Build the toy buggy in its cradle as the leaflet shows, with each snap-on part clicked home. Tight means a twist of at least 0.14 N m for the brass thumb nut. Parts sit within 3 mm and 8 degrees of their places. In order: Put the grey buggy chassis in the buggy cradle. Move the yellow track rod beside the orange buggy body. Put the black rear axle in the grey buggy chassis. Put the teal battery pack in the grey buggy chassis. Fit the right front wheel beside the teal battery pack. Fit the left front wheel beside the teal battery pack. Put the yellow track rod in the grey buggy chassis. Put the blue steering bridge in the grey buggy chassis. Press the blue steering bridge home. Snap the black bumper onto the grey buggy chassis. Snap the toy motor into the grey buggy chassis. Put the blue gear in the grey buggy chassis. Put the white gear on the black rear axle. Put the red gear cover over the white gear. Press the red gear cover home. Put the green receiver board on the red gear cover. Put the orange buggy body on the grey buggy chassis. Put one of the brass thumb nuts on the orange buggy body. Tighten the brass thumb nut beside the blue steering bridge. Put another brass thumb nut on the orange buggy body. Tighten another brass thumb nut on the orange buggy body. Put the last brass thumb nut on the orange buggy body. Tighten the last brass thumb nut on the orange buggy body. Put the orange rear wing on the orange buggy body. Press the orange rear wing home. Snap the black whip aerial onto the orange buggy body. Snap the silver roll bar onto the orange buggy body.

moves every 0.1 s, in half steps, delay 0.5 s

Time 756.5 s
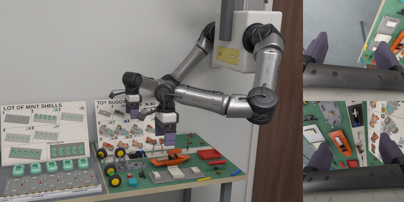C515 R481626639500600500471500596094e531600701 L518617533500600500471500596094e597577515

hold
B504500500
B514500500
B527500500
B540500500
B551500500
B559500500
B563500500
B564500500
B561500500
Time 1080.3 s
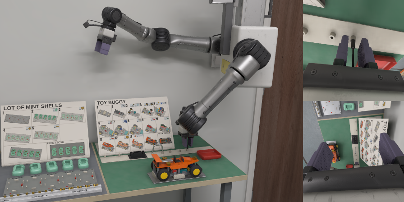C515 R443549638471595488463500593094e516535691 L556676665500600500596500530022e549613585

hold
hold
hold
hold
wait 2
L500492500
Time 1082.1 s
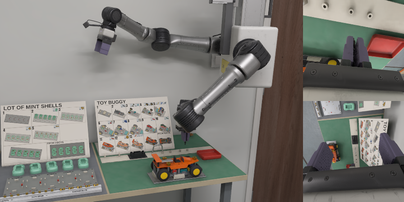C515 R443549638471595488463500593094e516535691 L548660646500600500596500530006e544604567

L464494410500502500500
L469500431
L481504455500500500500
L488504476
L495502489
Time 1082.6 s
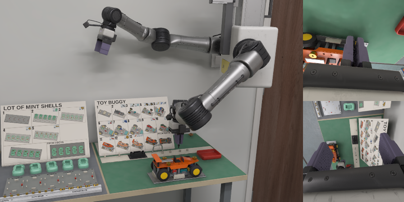C515 R443549638471595488463500593094e516535691 L537656619500600500596500529006e547592542

hold
hold
hold
L489502481
L479504463
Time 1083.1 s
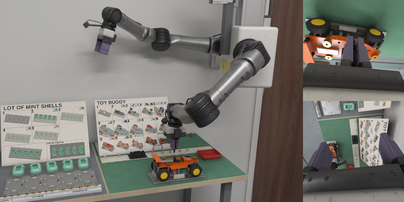C515 R443549638471595488463500593094e516535691 L533657610500600500596500529006e551587534

L475508454
L479510459
L487512475
L496514491
L500514500
L501512502
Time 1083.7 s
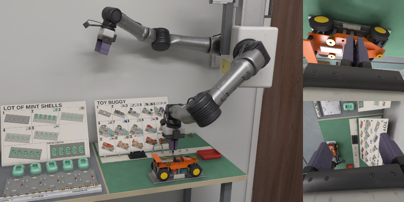C515 R443549638471595488463500593094e516535691 L530657605500600500596500529006e553585530

L500510500
L500508500
hold
L500502500
hold
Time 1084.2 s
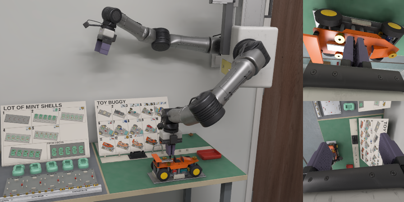C515 R443549638471595488463500593094e516535691 L528661600500600500596500529006e554585529

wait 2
L500504500
L500508500
L500512500
L500514500
L500518500
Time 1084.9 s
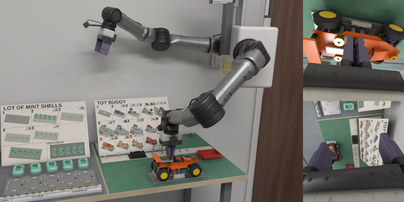C515 R443549638471595488463500593094e516535691 L528662600500600500596500529006e554586529

L500520500
hold
hold
L500512500
L500506500
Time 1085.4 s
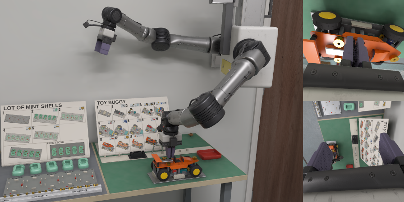C515 R443549638471595488463500593094e516535691 L528663600500600500596500529006e554586530

L500502500
hold
L500500500
hold
hold
L500500500500500500510
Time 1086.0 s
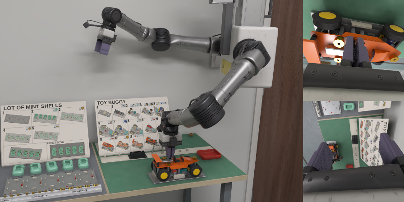C515 R443549638471595488463500593094e516535691 L528663600500600500596500529006e554586530

L500500500500500500507
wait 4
L500494500
L500482500
L500460500
L500434500
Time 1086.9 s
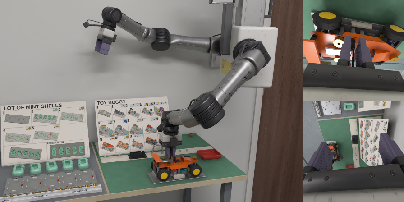C515 R443549638471595488463500593094e516535691 L528663600500600500596500529013e555586529

L494424512500512500500e479460495
L485438537500536500500
L476466563500558500500
L471496581499572498500
L469514588499578498500
L468522591500578500500
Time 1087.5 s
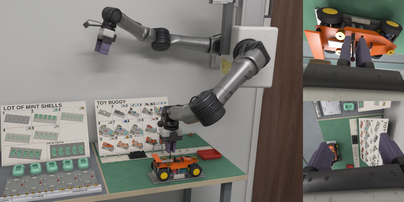C515 R443549638471595488463500593094e516535691 L528652601500600500596500528013e553580527

L467526589501578502500
L467530586500580500500
L467532586500580500500
L467532586500578500500
L472530575502570499500e475500586
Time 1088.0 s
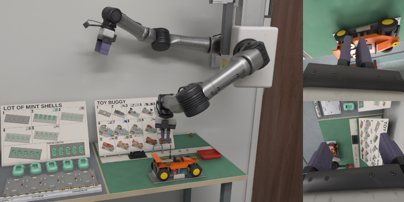C515 R443549638471595488463500593094e516535691 L521648619500600500595500470013e538580545

L478526556501556502500
L485520535501536502500
L494512519500520500500
L499504508
L500502503500502500500
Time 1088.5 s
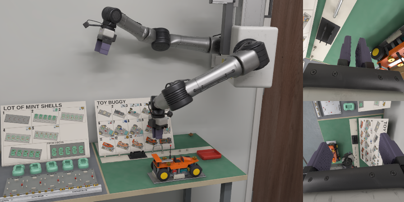C515 R443549638471595488463500593094e516535691 L512657642500600499552499415013e528581570

hold
hold
hold
L506516501501500502509
L511534505
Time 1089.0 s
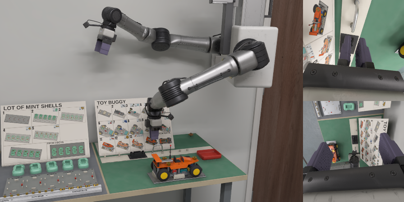C515 R443549638471595488463500593094e516535691 L509660649500600500530500405013e527581577

L515542507
L512540506
L507538503
L500532500
L500522500
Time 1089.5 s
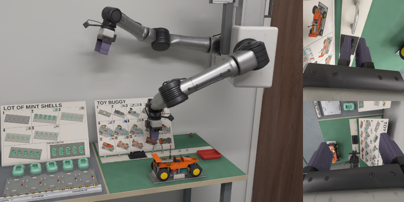C515 R443549638471595488463500593094e516535691 L511665650500600500530500405022e528584577

L500510500
hold
hold
L500500500
hold
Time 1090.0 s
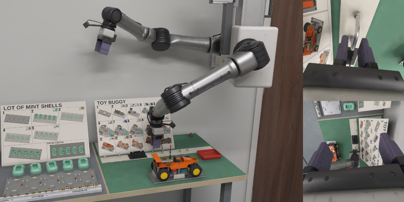C515 R443549638471595488463500593094e516535691 L512673650500600500530500405022e530589580

hold
L500500500500500500478
hold
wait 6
L500492500
L500480500
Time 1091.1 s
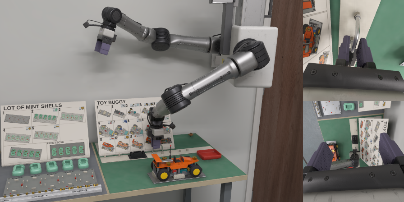C515 R443549638471595488463500593094e516535691 L512673650500600500530500405006e530589580

L501456494500490500500
L504428485499470498500
L512414468499454498500e488458445
L521412449500448500500
L528418432500446500500
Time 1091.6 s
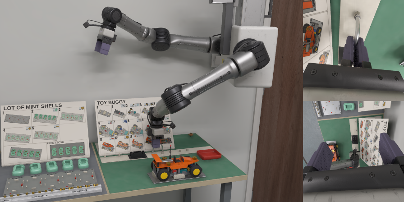C515 R443549638471595488463500593094e516535691 L512670650499600500530500405006e530588579

L533426421499444498500
L535438414499444498500
L538448410500444500500
L539458405502444499500
L541468401500444497500
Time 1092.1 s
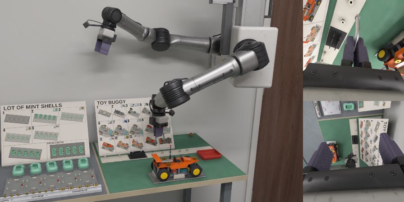C515 R443549638471595488463500593094e516535691 L516650640499600500564501423006e529579563

L543482397499444498500
L543500397499444498500e574486410
L540524404499444498500e576494423
L534552416500444500500
L527568440500450500500
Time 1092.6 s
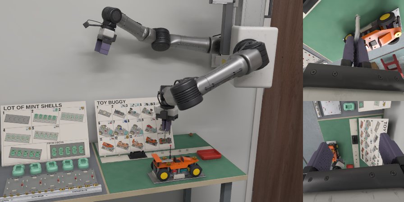C515 R443549638471595488463500593094e516535691 L527636614500600501595500469006e540573537

L515570465500458500500
L505554487500470500500
L501532494500484500500
L500514497498492501500
hold
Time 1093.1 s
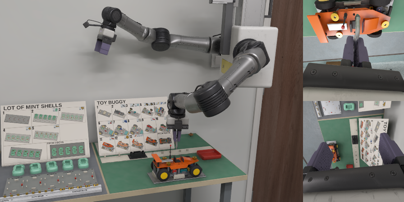C515 R443549638471595488463500593094e516535691 L536645593500600500599500514006e559574519

L500502500500500500500
hold
hold
hold
L500510500
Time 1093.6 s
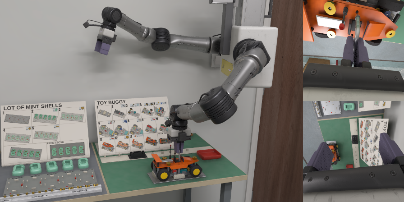C515 R443549638471595488463500593094e516535691 L536653591500600500596500529006e562578519

L500520500
L500522500
L500516500
L500512500
L500510500
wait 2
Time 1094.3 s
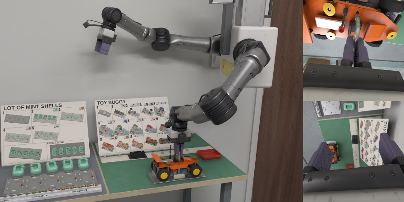C515 R443549638471595488463500593094e516535691 L537657591500600500596500529006e562580520

hold
L500504500
L500510500
L500512500
L500512500
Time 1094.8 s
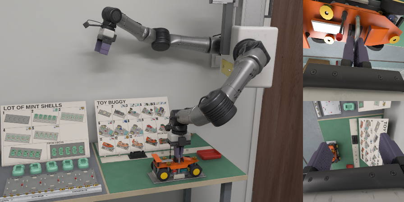C515 R443549638471595488463500593094e516535691 L537659591500600500596500529006e562581520

L500518500
L500520500
L500520500
hold
L500512500
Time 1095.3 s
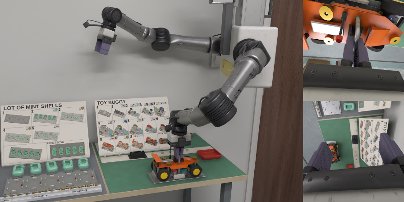C515 R443549638471595488463500593094e516535691 L536659591500600500596500529006e562581520

L500506500
L500502500
hold
L500500500
hold
hold
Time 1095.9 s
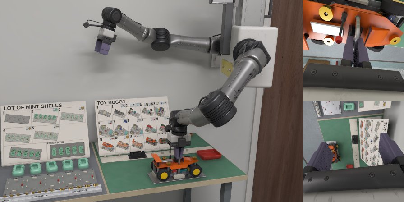C515 R443549638471595488463500593094e516535691 L537660591500600500596500529006e562581521

L500500500500500500540
L500500500500500500540
L500500500500500500540
L500500500500500500540
hold
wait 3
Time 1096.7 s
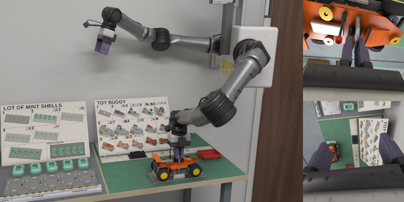C515 R443548638471595488463500593094e516535691 L537660591500600500596500529018e562581521

L499496498
L500488497
L503474491
L507458475e513466474
L510444462
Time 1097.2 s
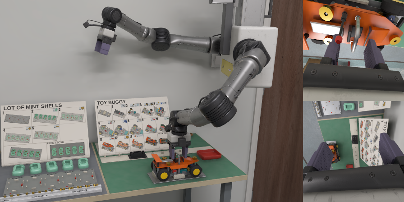C515 R443549638471595488463500593094e516535691 L536660591500600500596500529049e562581521

L513432452
L512436455
L511448463
L508466477
L504482488
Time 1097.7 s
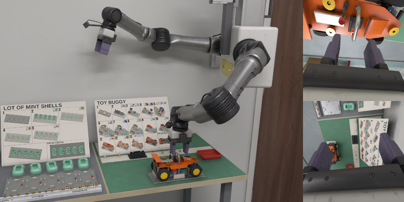C515 R443548638471595488463500593094e516535691 L538649585500600500596500529049e565575515

L502494496
hold
L500500500
hold
hold
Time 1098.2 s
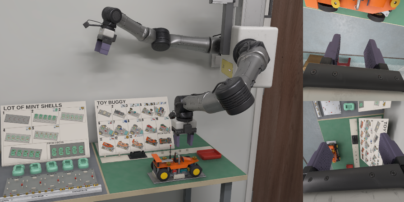C515 R443549638471595488463500593094e516535691 L540639578500600500596500529049e573566508

hold
hold
hold
hold
hold
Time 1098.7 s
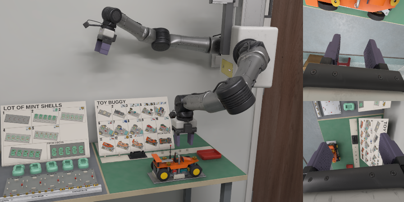C515 R443549638471595488463500593094e516535691 L540639578500600500596500529049e573566508

hold
hold
hold
hold
hold
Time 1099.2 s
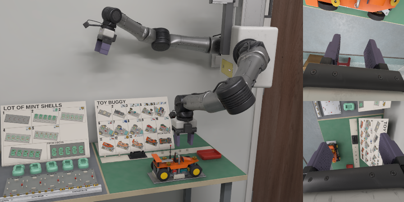C515 R443549638471595488463500593094e516535691 L540639578500600500596500529049e573566508

done
